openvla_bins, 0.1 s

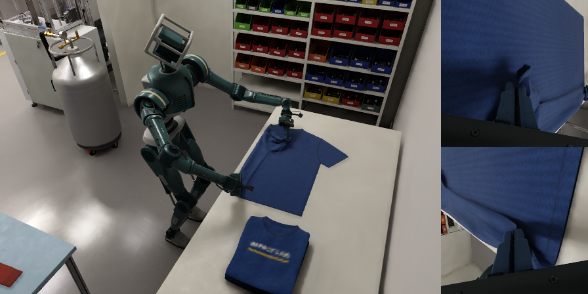R 107 200 1847, 32 16 93, -2 99 -17, 3. L 389 -52 2132, -3 99 -14, -59 -13 -80, 3. Base. Camera 2156, -3 -78 -63

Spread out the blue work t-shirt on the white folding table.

128 129 128 128 128 129 4 129 128 129 131 129 127 5 128 128 128
